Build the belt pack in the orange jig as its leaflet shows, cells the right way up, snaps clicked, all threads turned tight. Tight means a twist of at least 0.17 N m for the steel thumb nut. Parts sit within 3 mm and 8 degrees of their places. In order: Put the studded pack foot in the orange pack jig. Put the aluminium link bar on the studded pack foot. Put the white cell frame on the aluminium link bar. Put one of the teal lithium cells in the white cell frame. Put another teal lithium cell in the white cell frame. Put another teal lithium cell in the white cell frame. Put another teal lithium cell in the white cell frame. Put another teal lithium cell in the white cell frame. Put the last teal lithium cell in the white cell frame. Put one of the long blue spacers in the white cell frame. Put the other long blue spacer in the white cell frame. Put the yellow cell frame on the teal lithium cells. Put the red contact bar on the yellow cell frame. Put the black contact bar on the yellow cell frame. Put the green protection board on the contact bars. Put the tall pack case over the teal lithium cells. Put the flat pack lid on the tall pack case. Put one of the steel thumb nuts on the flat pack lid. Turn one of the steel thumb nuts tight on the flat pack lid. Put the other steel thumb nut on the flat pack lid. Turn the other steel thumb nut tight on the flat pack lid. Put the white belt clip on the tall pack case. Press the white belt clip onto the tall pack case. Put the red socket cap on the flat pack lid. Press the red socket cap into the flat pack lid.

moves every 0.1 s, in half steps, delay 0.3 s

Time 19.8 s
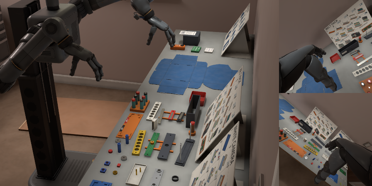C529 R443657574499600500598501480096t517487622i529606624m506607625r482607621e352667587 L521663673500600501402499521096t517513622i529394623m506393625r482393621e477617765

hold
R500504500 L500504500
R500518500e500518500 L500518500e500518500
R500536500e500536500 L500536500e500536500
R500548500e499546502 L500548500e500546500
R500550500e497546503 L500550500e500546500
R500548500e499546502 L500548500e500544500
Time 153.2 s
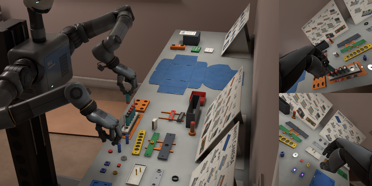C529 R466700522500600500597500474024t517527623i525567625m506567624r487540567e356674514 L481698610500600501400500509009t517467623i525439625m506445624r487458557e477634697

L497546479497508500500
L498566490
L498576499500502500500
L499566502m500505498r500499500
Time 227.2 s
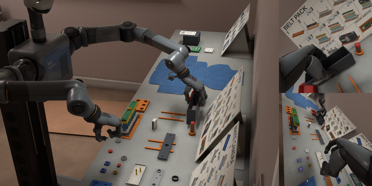C529 R467699523500600501591500542015t517525608i526568609m506544575r487540567e358642516 L559718623500600500404500528034t516479623i526429625m506429624r487459561e481655698

L431476487
L409478485t503474493r500499498e487462528
L396476482
L392476481
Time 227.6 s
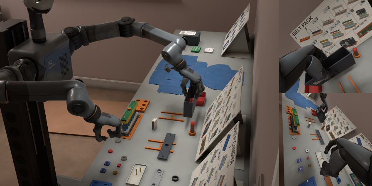C529 R467699523499600501591500542015t517525608i526568609m506544575r487540567e358642516 L553709622500600500404500528034t516479623i526429625m506429625r487458558e479649702

L392478481
L390478480
L390476480
L390476480
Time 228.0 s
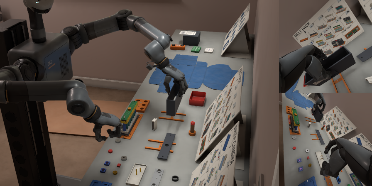C529 R467699523500600501591500542015t517525608i526568609m506544575r487540567e358642515 L533704618501600500404501528034t516479623i526429625m506429625r486458556e477641708

L392476481
L393478479
L397480480
L416484483
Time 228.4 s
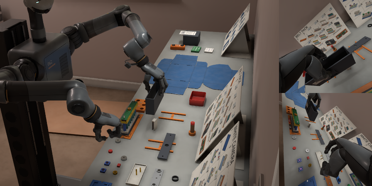C529 R467699523499600501591500542015t517525608i526568609m506544575r487540567e358642515 L509699614501600500404501528034t516479623i526429625m506429625r486458556e475636709

L438490488500498500500
L462504492
L481514498500500503500
L493512499
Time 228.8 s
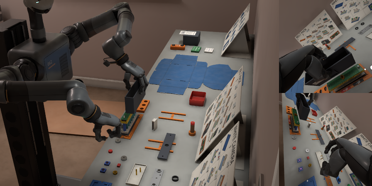C529 R467699523500600501591500542015t517525608i526568609m506544575r487540567e358642515 L488695611501600500404501528034t516479623i526429625m506429625r486458556e474632706

hold
hold
hold
hold
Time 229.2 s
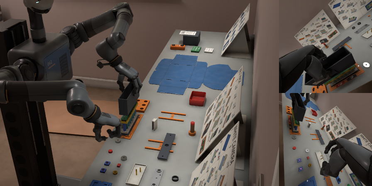C529 R467699523500600501591500542015t517525608i526568609m506544575r487540567e358642516 L483696610500600500404500527034t516479623i526429625m506429625r486458556e475632703

L499512502
L499524502e503502497
L499530502498500499500
L499528502
L497524500
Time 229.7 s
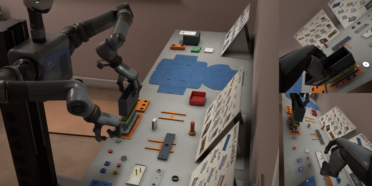C529 R467699523500600501591500542015t517525608i526568609m506544575r487540567e358642516 L483698610500600500404500527034t516479623i526429625m506429625r486458556e475632703

L499520502
L499516502
L500512500
L500506500
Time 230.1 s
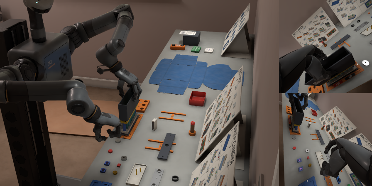C529 R467699523500600501591500542015t517525608i526568609m506544575r487540567e358642515 L482704610500600500404500527034t516479623i526429625m506429625r486458556e476634702

L500502500
hold
hold
Lt504474493
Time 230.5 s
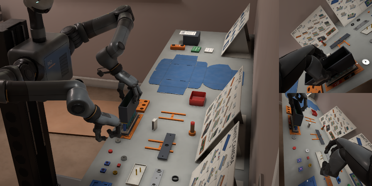C529 R467699523500600501591500542015t517525608i526568609m506544575r487540567e358642515 L482706610500600500404501527034t516479623i526429625m506429625r486458556e476635702

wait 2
L500514500
L499530502
L499542502
L500544500
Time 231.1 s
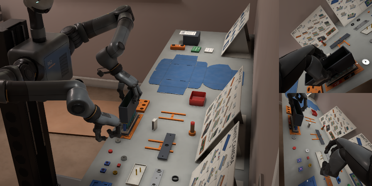C529 R467699523500600501591500542015t517525608i526568609m506544575r487540567e358642515 L482706610500600500404501527034t517480623i526429625m506429624r486458556e477635702

L500546500
L500544500
L499536502
L499526502
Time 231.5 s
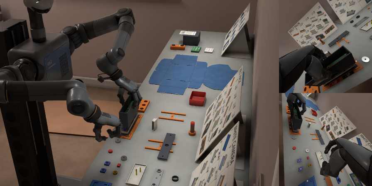C529 R467699523500600501591500542015t517525608i526568609m506544575r487540567e358642515 L482714610500600500404500527034t517480623i526429625m506429624r486458556e478639700

hold
L500504500
hold
hold
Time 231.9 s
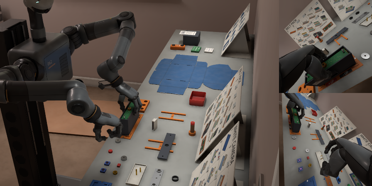C529 R467699523500600501591500542015t517525608i526568609m506544575r487540567e358642515 L482722610500600500404501527034t517480623i526429625m506429625r486458556e479643698

hold
R515508510500506500500t500494500i500505500 L500502500t501487497i499507498m500506498
R531516523500512500500t501491501i501508500 L500500500t500499500i500501500m500501500
R549526535500520500500t501493500e532552483 Lt500501500i500499500m500499500
R563530546500528500500t500496500e551566482 Lt500501500i500498500m500498500
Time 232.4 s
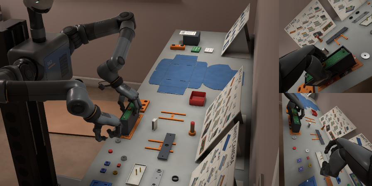C529 R467699523500600501591500542015t517525608i526568609m506544575r487540567e358642515 L482722610501600499404501527034t517480623i526429625m506429624r486458556e479643698

R572534557498532499500 Lt500501500i500498500m500498500
R577536558498532499500 Lt500502500i500497500m500497500
R577538558498534499500 Lt500507500i501493500m500493500r500501504
R577538558500534497500 L500498500t500505500m500494500r500502506
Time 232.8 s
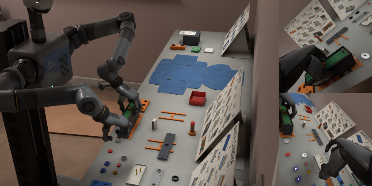C529 R476704530499600501596501529026t518517608i527576609m506544575r487540567e365653512 L482722610500600500404501527038t517482623i526427625m506427625r486458556e479643698

R578538559500534497500 L499480502t500503500i500496500r500502508
R575538559498534499500 L499460502
R575538559498534499500 L502452501r500500504
R577538558498534499500 L502454504
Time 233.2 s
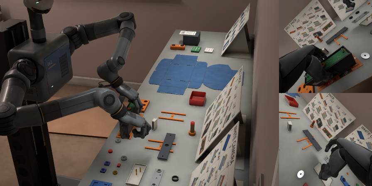C529 R490711540499600501600501508027t517516608i527576609m506544575r487540567e382670512 L482723610500600500404501527047t517486623i526422625m506422625r487458558e479643698

R574538555500532500500 L506468518t500499500r500500502
R569536551500530500500 L511480534
R554532542498524499500 L519484559500502500500
R537530530498518499500 L525482583500504500500e460484596
